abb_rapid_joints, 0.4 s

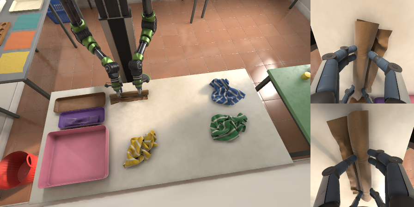R joints -34 -11 95 -29 -51 -133, 406 -52 35, 3 0 -100, -100 1 -3, 25, tips 0 -22 145, 12 20 146, -12 21 147. L joints -24 -15 98 -23 -46 -144, 406 110 34, 3 0 -100, 100 1 3, 26, tips 0 22 146, 12 -21 147, -12 -21 146. Torso joints 765. Base. Camera 1035 165 1057, -44 5 -90, 13 99 -1
T_ROB_R: MoveAbsJ [-34.5,-11.2,94.8,-29.5,-51.0,-133.1], vmax, fine, tool0;
T_ROB_R: g_MoveTo 25.3;
T_ROB_R: Set_thumb [0.0,-21.8,145.1];
T_ROB_R: Set_index [11.5,20.4,146.3];
T_ROB_R: Set_middle [-11.5,20.8,146.7];
T_ROB_L: MoveAbsJ [-24.3,-15.4,98.1,-23.1,-45.8,-144.4], vmax, fine, tool0;
T_ROB_L: g_MoveTo 26.1;
T_ROB_L: Set_thumb [0.0,22.2,145.8];
T_ROB_L: Set_index [11.5,-20.8,146.7];
T_ROB_L: Set_middle [-11.5,-21.2,146.4];
Set_torso [765.2];
Set_base [0.0,0.0,0.0];

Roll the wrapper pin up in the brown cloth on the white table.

T_ROB_R: MoveAbsJ [-26.5,0.6,84.6,-10.6,-65.8,-150.7], vmax, fine, tool0;
T_ROB_R: g_MoveTo 25.2;
T_ROB_R: Set_thumb [0.0,-21.9,145.1];
T_ROB_R: Set_index [11.5,20.0,146.4];
T_ROB_R: Set_middle [-11.5,20.9,146.8];
T_ROB_L: MoveAbsJ [-18.2,-2.7,88.0,-7.6,-64.6,-159.4], vmax, fine, tool0;
T_ROB_L: g_MoveTo 25.1;
T_ROB_L: Set_thumb [0.0,21.6,145.0];
T_ROB_L: Set_index [11.5,-20.7,146.7];
T_ROB_L: Set_middle [-11.5,-20.0,146.4];
Set_base [0.1,0.0,0.0];
